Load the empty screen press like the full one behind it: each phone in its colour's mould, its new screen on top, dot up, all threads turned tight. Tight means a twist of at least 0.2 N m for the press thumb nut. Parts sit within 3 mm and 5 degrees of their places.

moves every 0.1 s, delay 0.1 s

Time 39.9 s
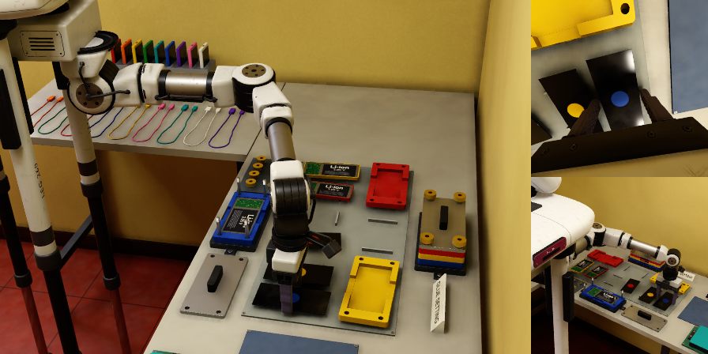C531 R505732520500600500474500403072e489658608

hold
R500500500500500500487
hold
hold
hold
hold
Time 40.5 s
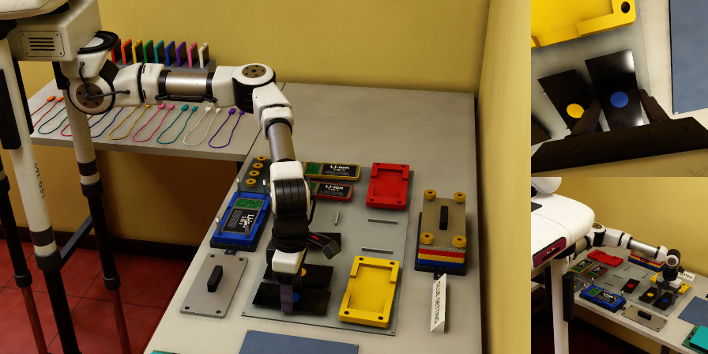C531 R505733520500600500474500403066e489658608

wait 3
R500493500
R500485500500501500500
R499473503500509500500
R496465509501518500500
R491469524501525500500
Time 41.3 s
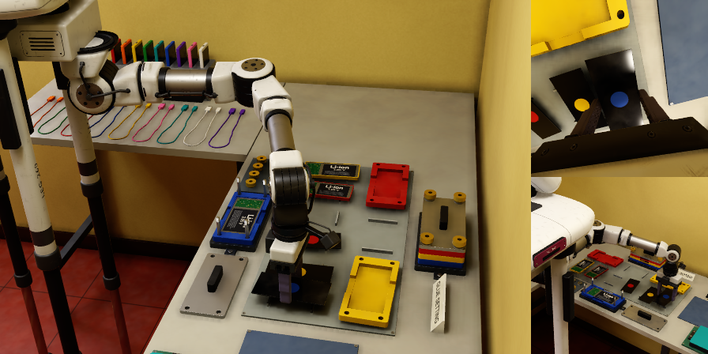C531 R505723521500600500462500407066e489653610

R485480541501527501500e500490543
R481489550500527501500e498495552
R479493552501526501500e495495553
R479494553501526502500e492496551
R479494553501526502500
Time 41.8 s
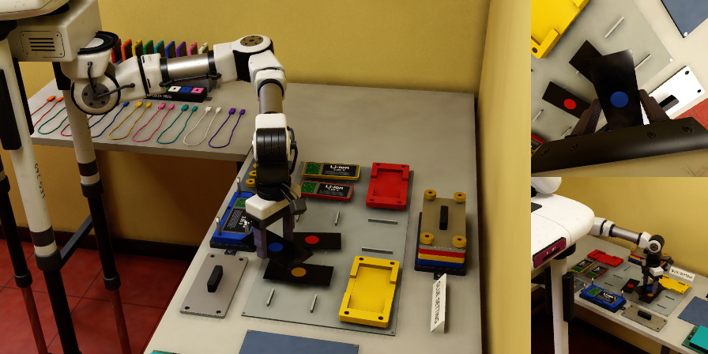C531 R496716545499600501424500435066e487649634

R479495553501526502500
R479494552501526501500
R479494552501526501500
R479495553501526502500
R479495553501526502500
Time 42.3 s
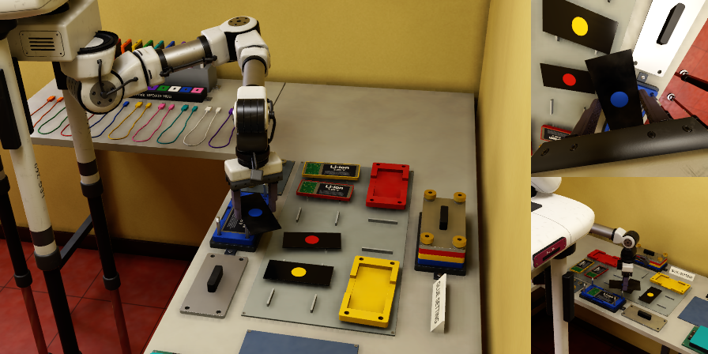C531 R486713572498600503403499477066e478646661

R480496551500527502500
R484507541500527502500
R488521529500525502500
R494530515500518502500
R498531505500510501500
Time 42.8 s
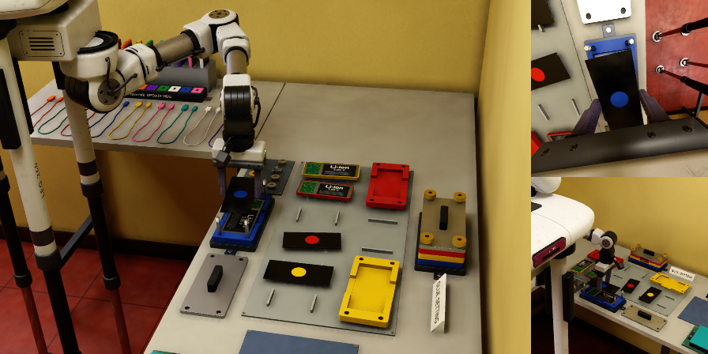C531 R478719591497600504402496520066e466650678

R500526500e502517500
R500519499
R500510500
hold
hold
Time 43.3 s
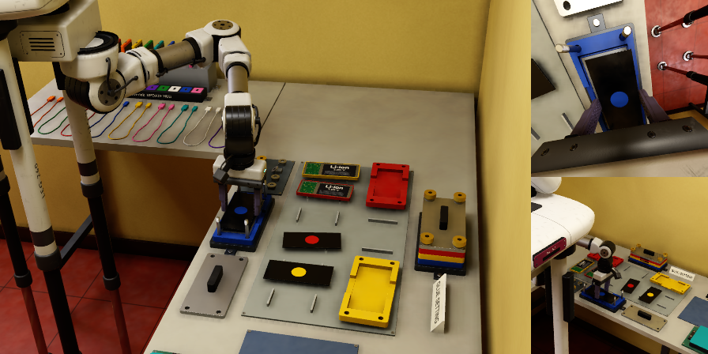C531 R478727591497600504403496523066e467656678

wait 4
R502501499500500500490
R503503498
R502503498
R501503499
R502502497
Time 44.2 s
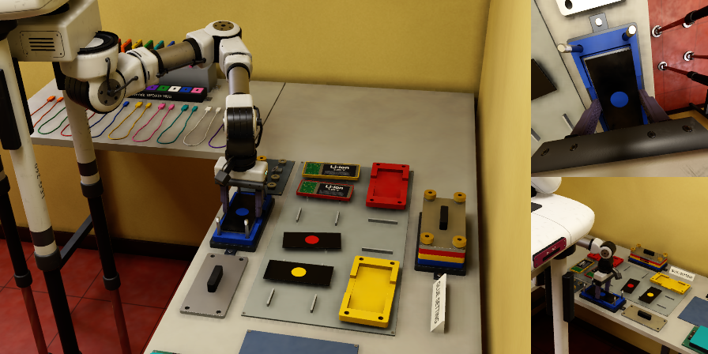C531 R479728591497600504403496523066e468656677

R502501496
R502501496499501499500
R501501498499501498500
R500501500499500497500
R499501500499500497500
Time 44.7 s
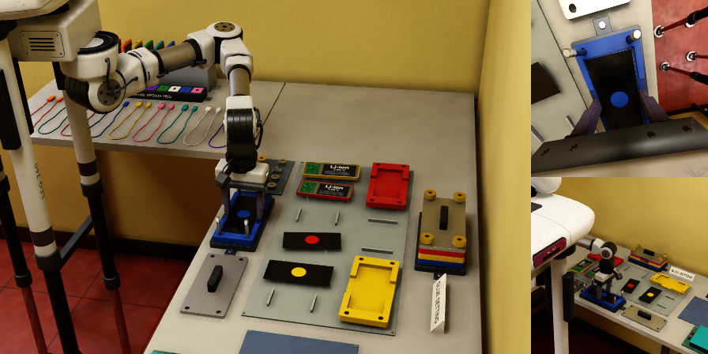C531 R480729589499600503403498524066e468656676

R499501500
R500501500500500500510
R500501500500500500509
hold
hold
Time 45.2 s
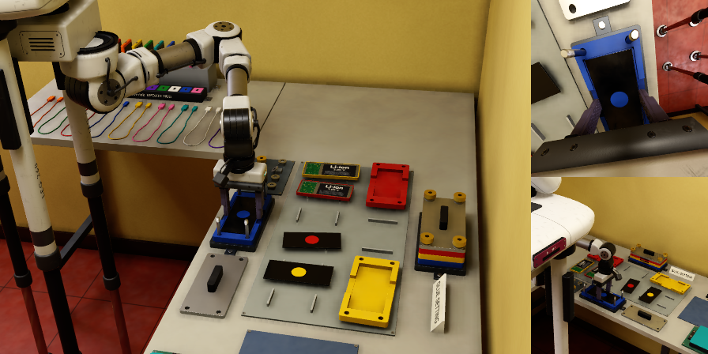C531 R480729589501600502403500524072e468656677

hold
hold
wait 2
R500497501
R500495501499500500500
R500495501
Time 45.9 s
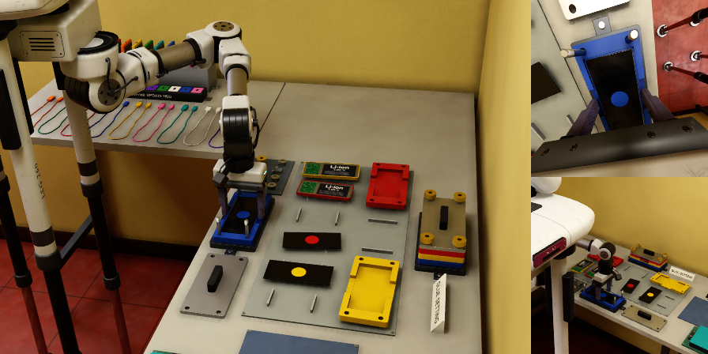C531 R480728589501600502403500524075e467656677

R500496501498500501500
R500497501
hold
hold
R500500500500500500460
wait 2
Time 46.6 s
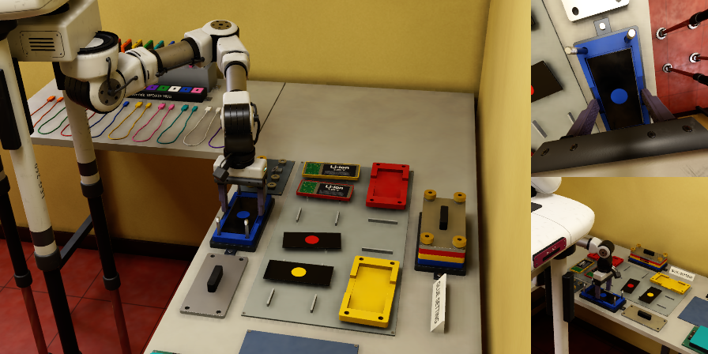C531 R480727590500600500403500524075e466656679

hold
hold
hold
hold
hold
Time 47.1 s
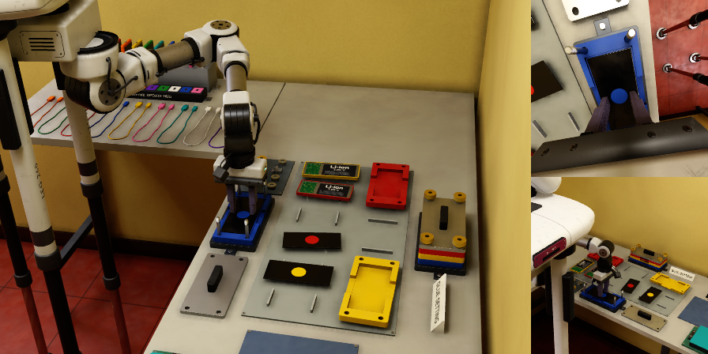C531 R480727590500600500403500524035e466656679

hold
R500502500
R500505500
R499506500
R499505500
hold
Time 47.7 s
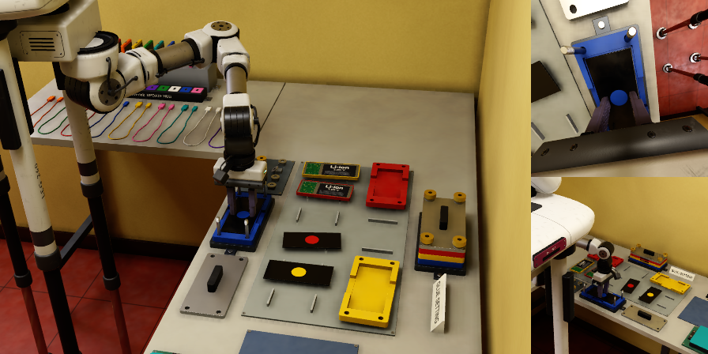C531 R480728590500600500403500524035e466657679

R498503499
R498502499
R497501499
R499497500
R499494500
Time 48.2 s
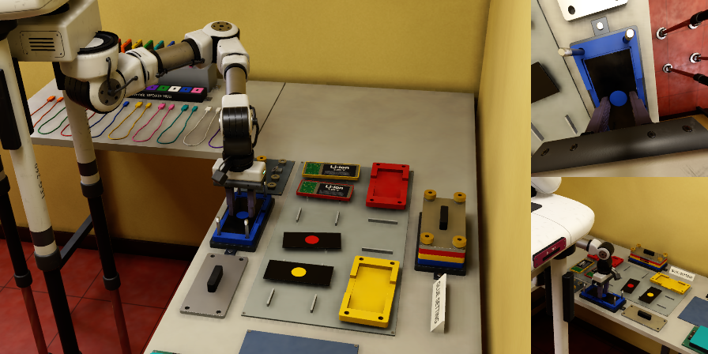C531 R479728590500600500403500524035e466657679

R500494500
hold
hold
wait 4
R500494500
R501486499500500500540
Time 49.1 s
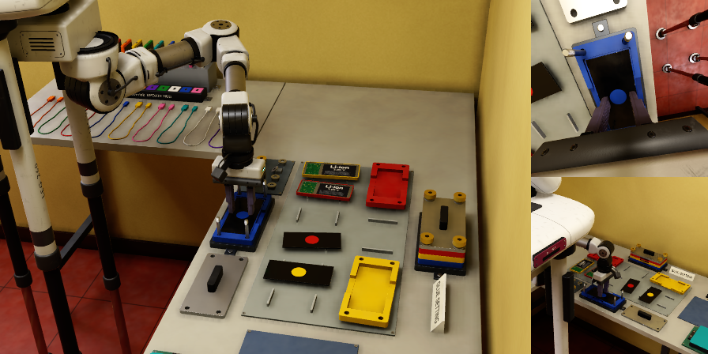C531 R479727590500600500403500524035e466655679

R506476494501500500540
R513472487501500500540
R525480475500500500540
R535492466500501500540
R541499461500501500537
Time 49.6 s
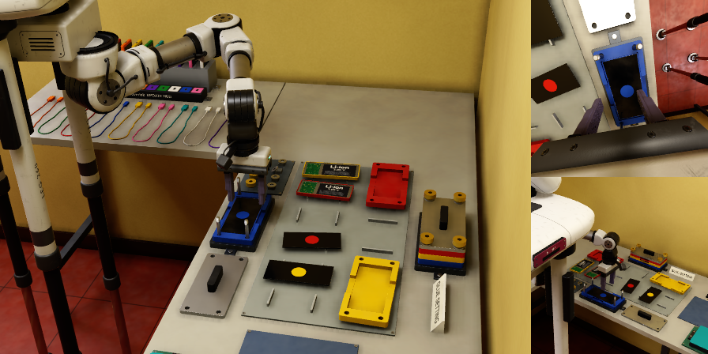C531 R486716582500600500403500524074e473650669

R541501460
R541501460
R541500460
R541500460499501499500
R541500460
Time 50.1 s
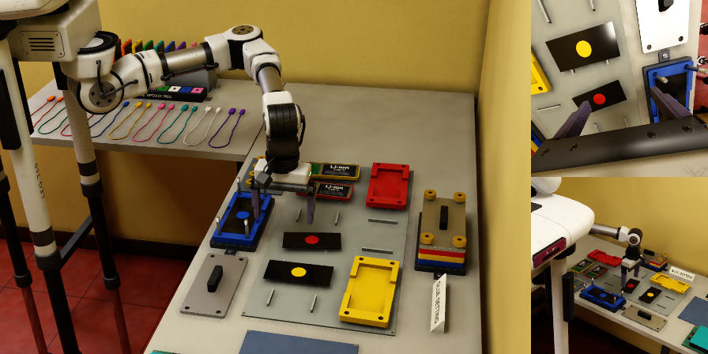C531 R507716561499600501403499525104e485652646

R542501460
R542501460
R541501460500501499500
R541500460
R542501459
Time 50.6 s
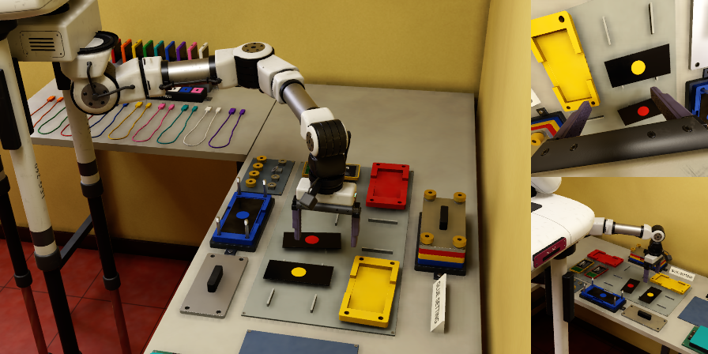C531 R528716540499600500404499526104e489653619

R541504461
R533516469500501499500
R524526478
R513527489
R506520496
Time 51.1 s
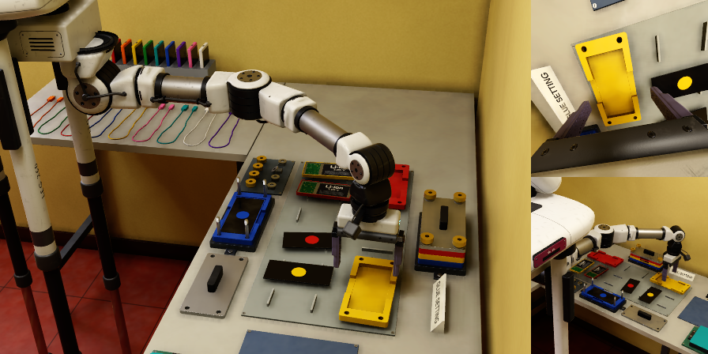C531 R543723524499600500404499527104e485659592

R502511501
R501504501
hold
hold
hold
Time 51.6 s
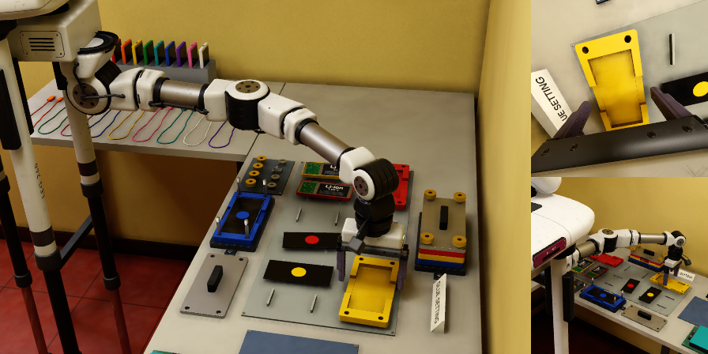C531 R544727524500600500404500527104e485661592

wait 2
R500503500
R500507499
R499511499
R499512499
R500510500
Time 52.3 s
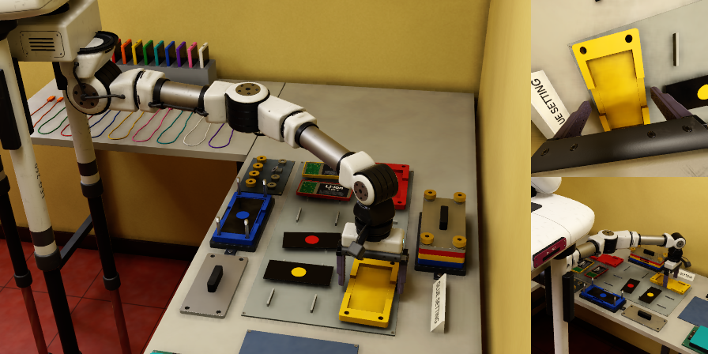C531 R544731524500600500404500527104e485663592

R500506500
hold
hold
hold
R500500500500501500460
R500500500500501500460
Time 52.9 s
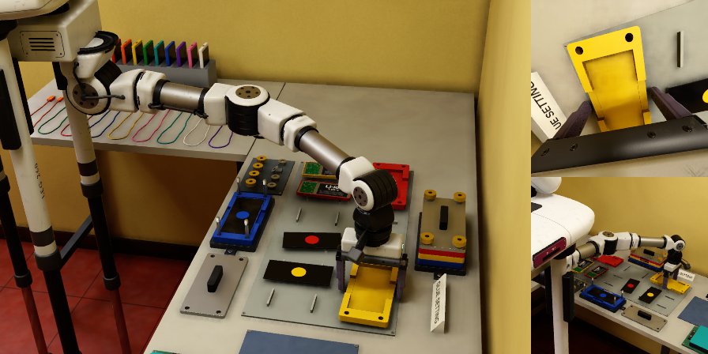C531 R544732524500600500404500528104e485664592

R500500500500500500460
hold
R500500500500500500460
R500500500500500500490
R500500500500500500490
R500500500500500500490
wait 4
R500494500
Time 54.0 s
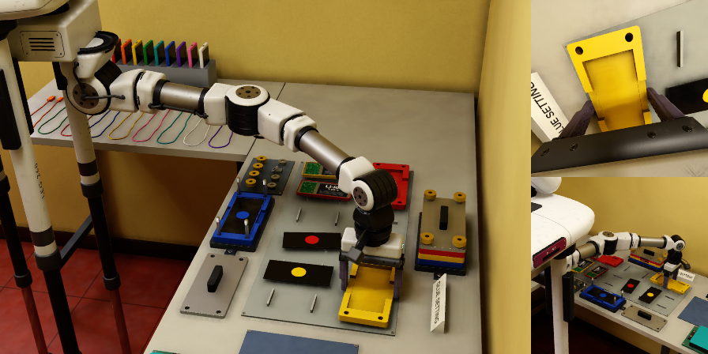C531 R544732524500600500404500528092e485664592

R499487501
R492479508
R483476518500499500500
R473481528
R466487535
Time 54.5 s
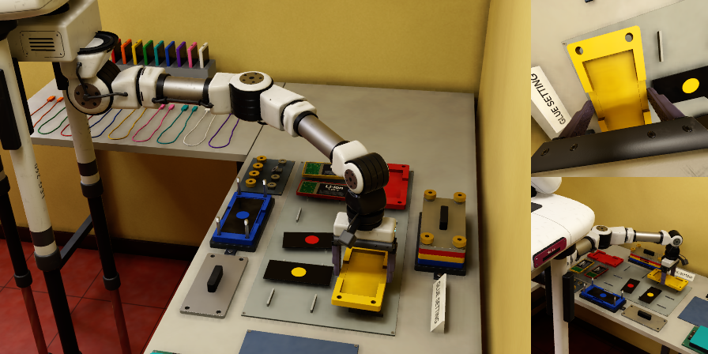C531 R538723530501600500404501527092e488658606

R462491539e502494562
R461491539500499501500e498495558
R461491539e495496553
R461491539e492493550
R461492539500499501500
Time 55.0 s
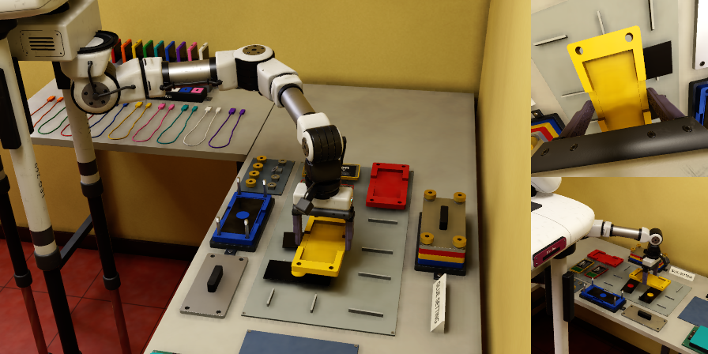C531 R519719550501600500404501526092e488654635

R461491539
R461491538
R461491538
R462491539500499501500
R462491539
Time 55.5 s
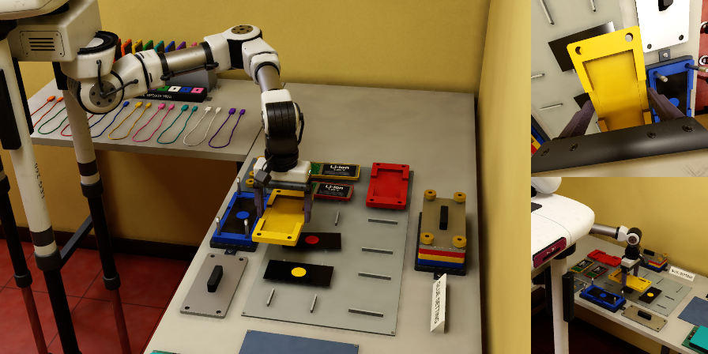C531 R499715570501600499403501525092e479650659

R461491539
R462492538
R466497534500499501500
R471502528e477504527
R482508517
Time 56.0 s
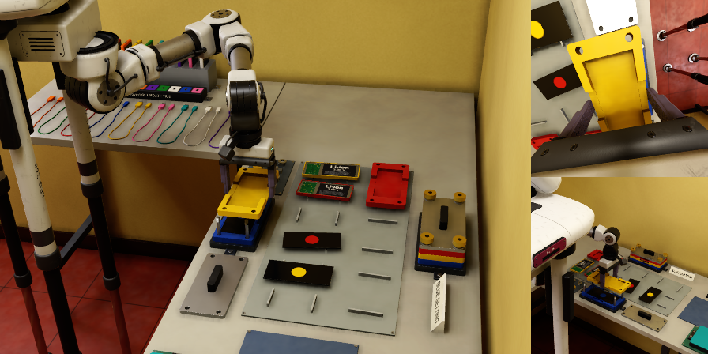C531 R482712588500600499403500524092e466649678

R493511507
R499509501
hold
hold
hold
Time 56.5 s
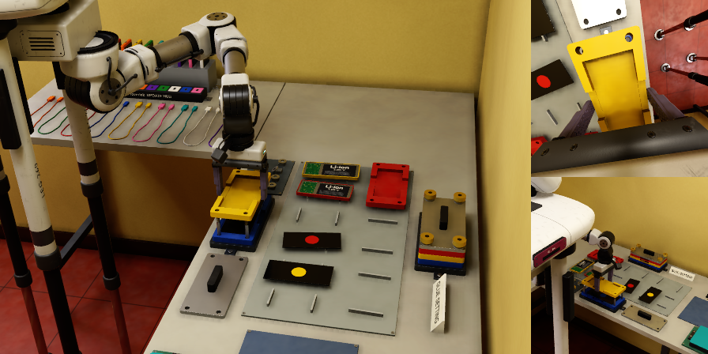C531 R480716590500600499403500524092e465651679

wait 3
R500500500
R500501500
R500503500
R500503500
R500504500
R500505500
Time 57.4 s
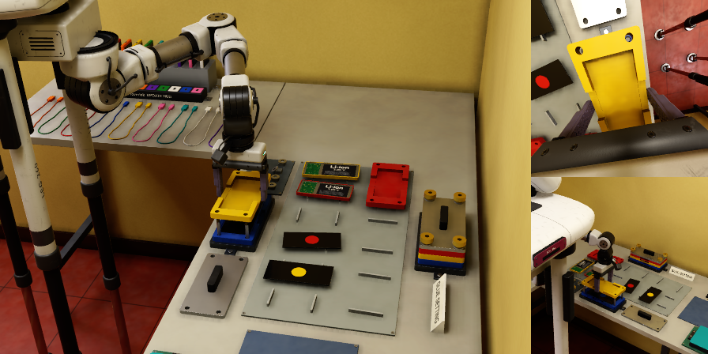C531 R480717590500600499403500524092e465652679

hold
hold
hold
hold
R500505500
R500512500
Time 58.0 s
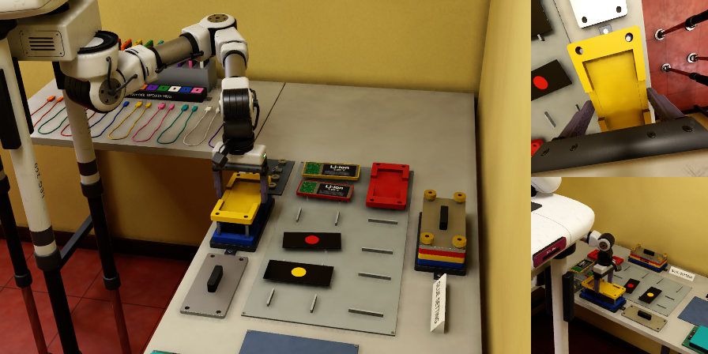C531 R480719590500600499403500524092e465652679

R500519500
R500523500
R500518500
R500511500
hold
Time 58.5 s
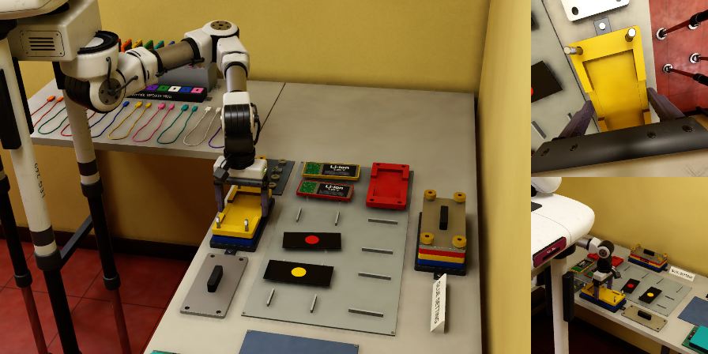C531 R480728590500600499403500524092e466657679

R500501499500499500510
R500500500500500500508
R500500500
R500500500500500500500
hold
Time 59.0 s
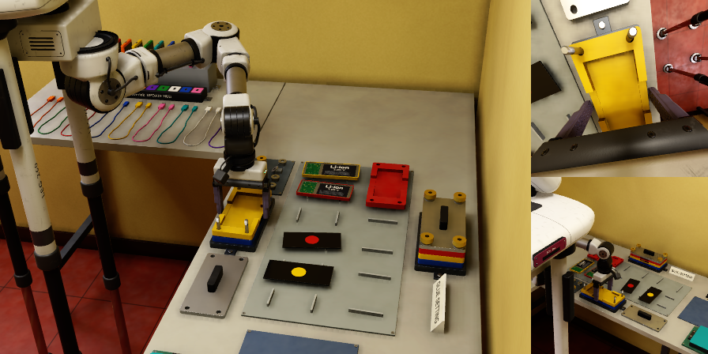C531 R480728590500600499403500524100e466657679

hold
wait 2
R500494500
R501486501500498500480
R503473503500489500500
R507467508500480500500
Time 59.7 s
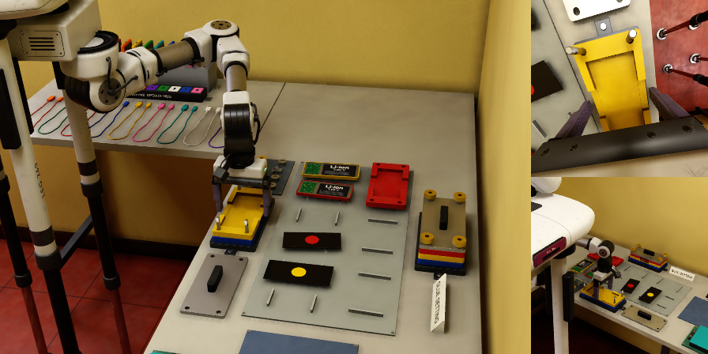C531 R480725590500600499402500521100e465654679

R520473520500474500500
R532486531500472500500
R539495537500472500500e481501517
R540499539500473500500
R540500539500473500500
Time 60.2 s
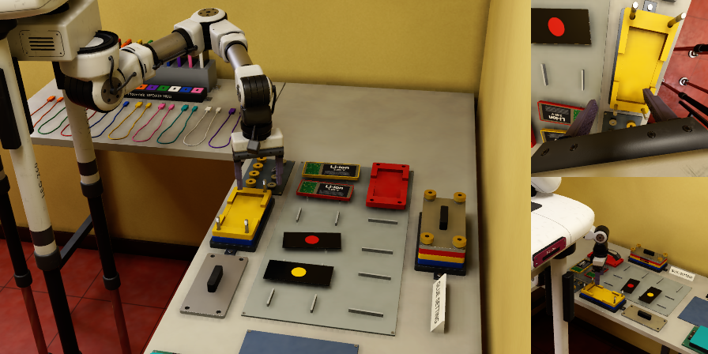C531 R494715603500600499403500474080e457651687

R540500539501473500500
R540500539501473500500
R540500539500473500500
R540500539500473500500
R540501538501473500500
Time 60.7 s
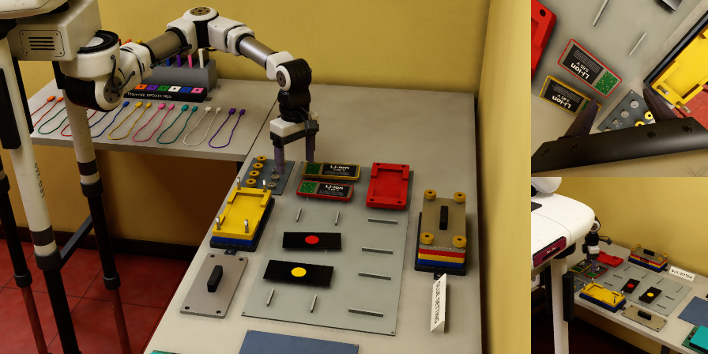C531 R515715623500600499427499431080e453651690

R539505538501472500500
R537510535500471499500
R527521526500472499500
R517530516501475499500
R508529506501483500500
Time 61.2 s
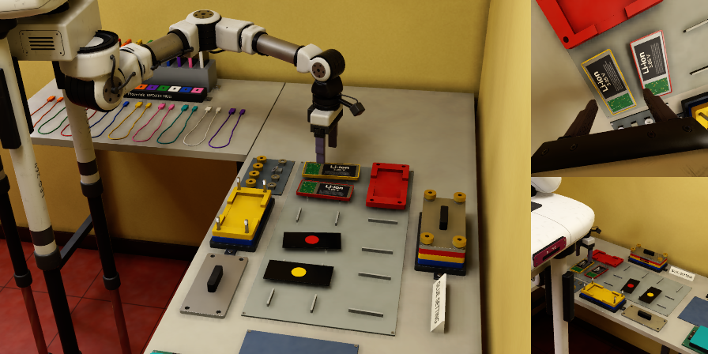C531 R532721640500600500470499405080e456655688

R503519501500491500500
R500509500
hold
hold
hold
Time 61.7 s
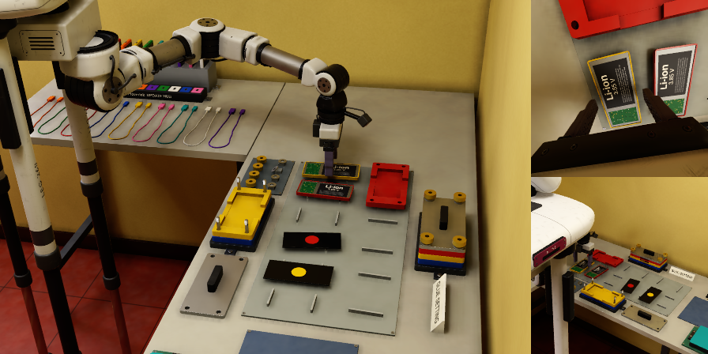C531 R533728641500600500481500402080e457657688

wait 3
R501504501
R501508502
R501509501
R500506500
R500503500
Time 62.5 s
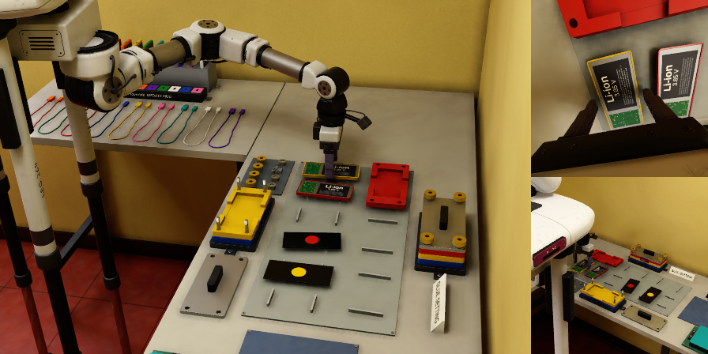C531 R534731642500600500481500402080e457659687

hold
hold
R500500500500500500460
R500500500500500500460
R500500500500500500460
hold
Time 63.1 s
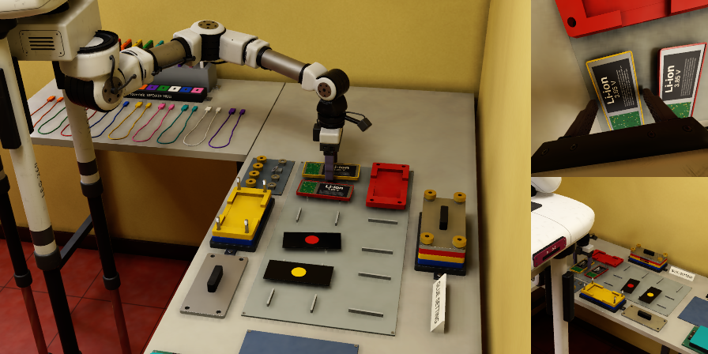C531 R534731642500600500481500402067e457659688

R500500500500500500460
R500500500500500500490
R500500500500500500490
R500500500500500500490
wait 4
R500495500
R500487499500501500500
R498476498500508500500
R494468495501516500500e497486502
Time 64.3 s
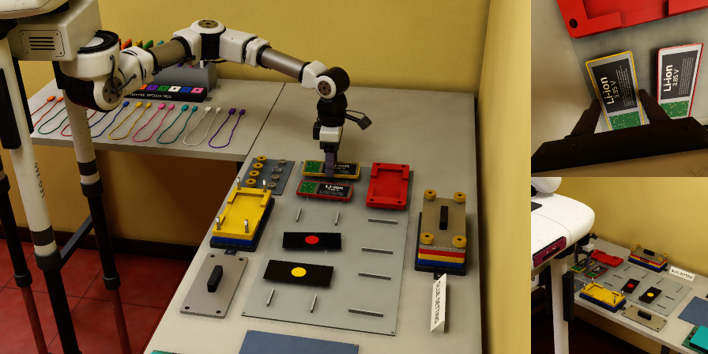C531 R534728641500600500480500402067e457656688

R482473484501523501500
R470483471501527501500
R463490465500528502500
R462492464500527502500
R462493464500526502500
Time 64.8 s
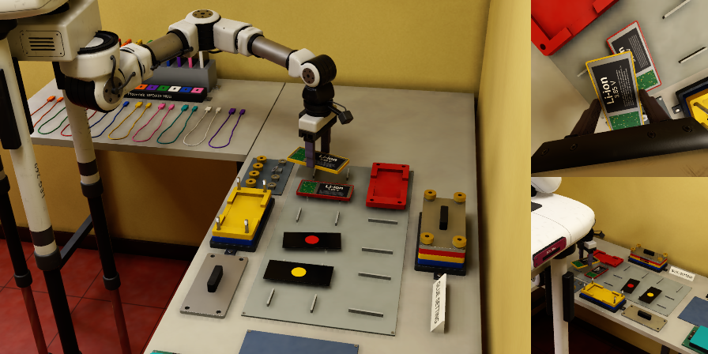C531 R521718630499600501440500420067e454651689

R462493464500526502500
R462493464500527502500
R462492465500527502500
R462492464500527502500
R462493464499527502500
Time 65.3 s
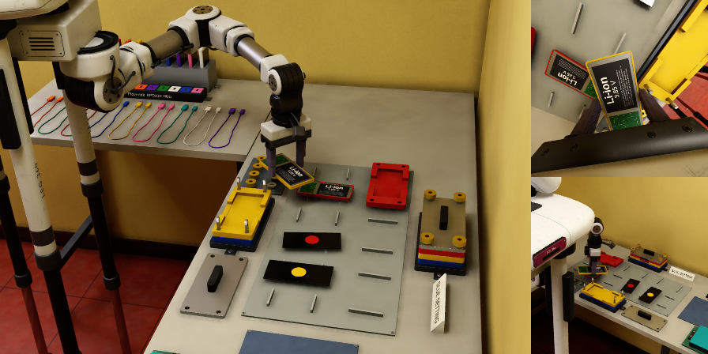C531 R501714611497600503410499457067e457648687

R463493465499526502500
R463494465500526502500e518502484
R465498467500527502500e520505481
R470505471499528503500e518506483
R481517483499522503500e512510489
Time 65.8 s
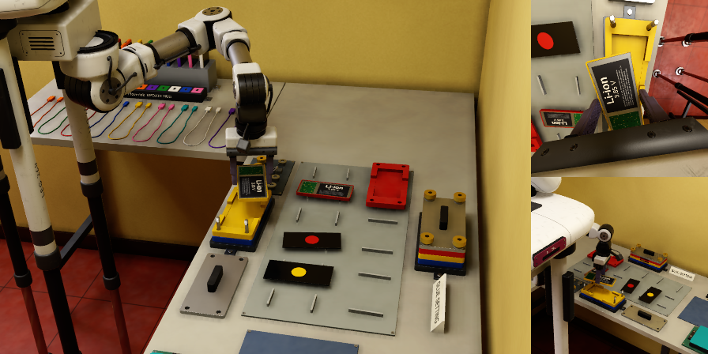C531 R482712593496600504400496505067e466649678

R493527493499514502500
R499525499499507501500
R500517500
R500508500
hold
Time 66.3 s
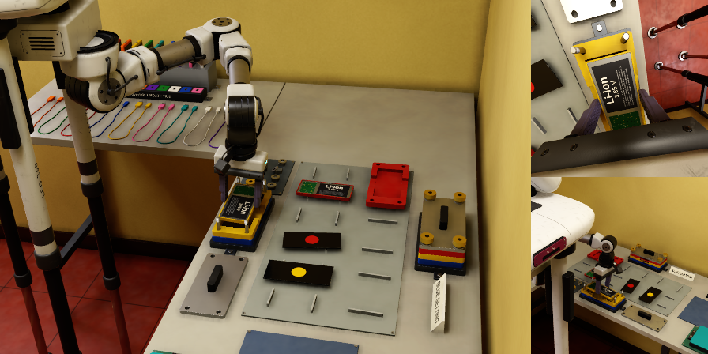C531 R479722590494600504403493524067e468654677

hold
hold
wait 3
R501502500
R502503500
R502504500
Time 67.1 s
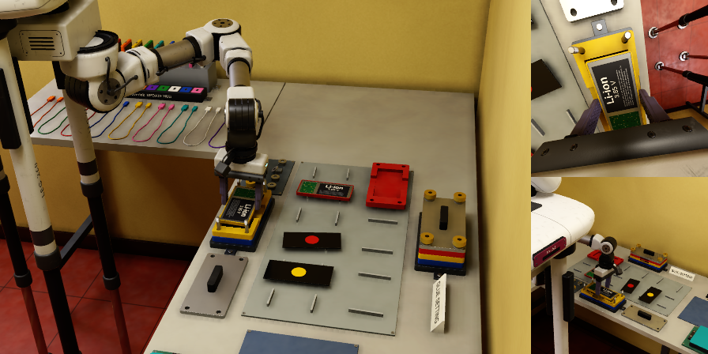C531 R479723590494600504403493523067e468655677

R501503499
R502502498
R502501496
R502501497500500499500
R500502499499500498500
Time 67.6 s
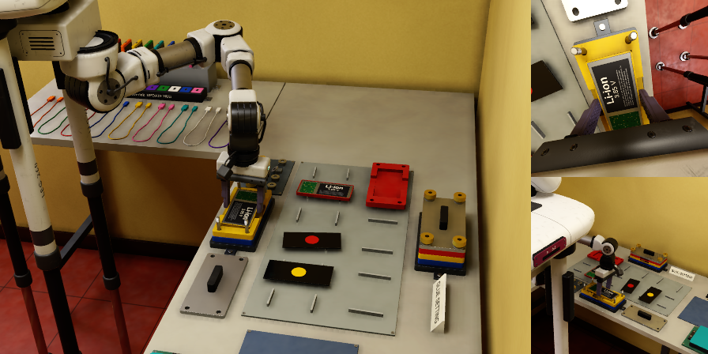C531 R480724589494600504403494523067e469655676

R499503501498500497500
R499505502497500496500
R499505501497500497500
R499504500498500498500
R500502500
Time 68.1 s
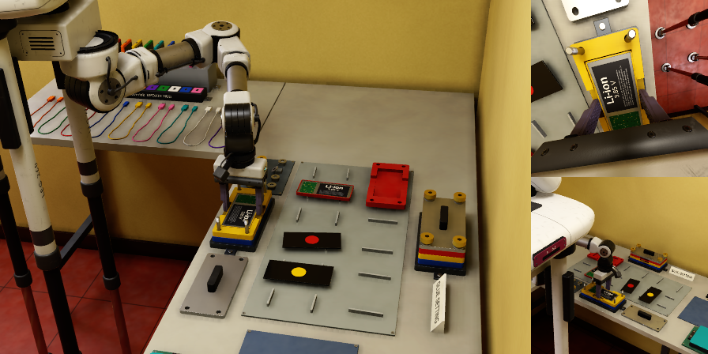C531 R480727590500600500403500524067e466657678

hold
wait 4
R500501500500500499510
R500501500500500499508
hold
hold
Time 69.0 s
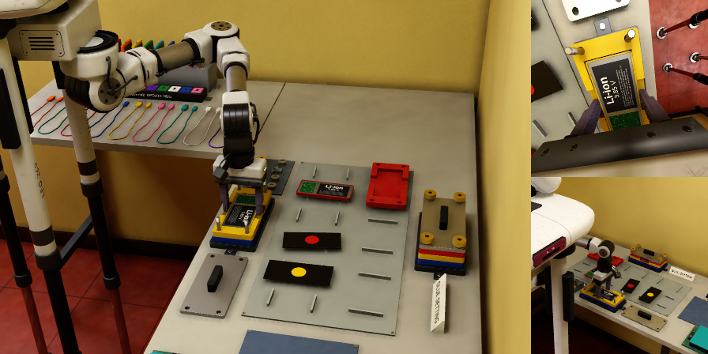C531 R480727590500600500403500524070e466657679

hold
hold
hold
hold
R500494500
R500487500500498500500
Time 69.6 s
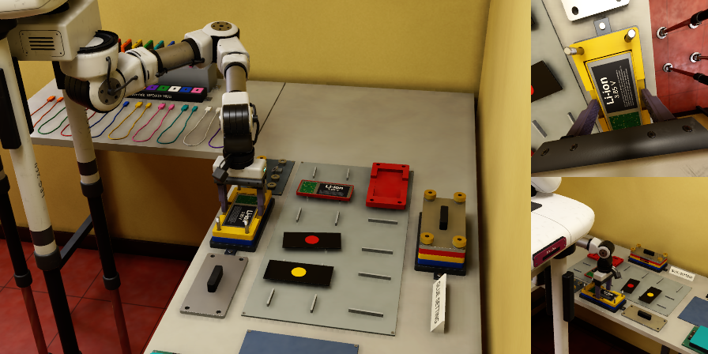C531 R480726590501600500403500524075e466656679

R502476497500489500500
R505470492500479500500
R514477478500472500500
R523489464500469500500
R527497455500469501500
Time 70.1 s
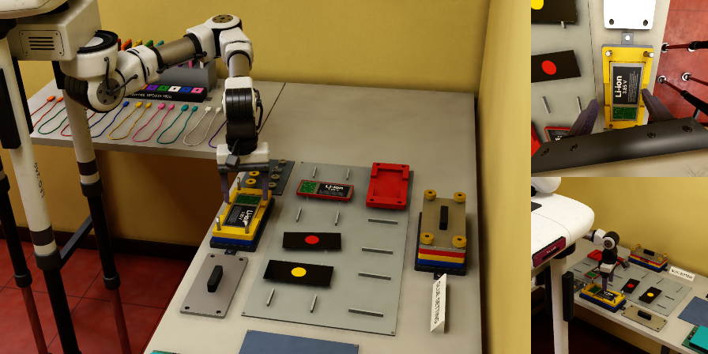C531 R485715581500600500401500487075e472651671

R528499454499469500500
R528500454499469500500e525505454
R528500454500470500500
R528500454500470500500
R528501455500469499500
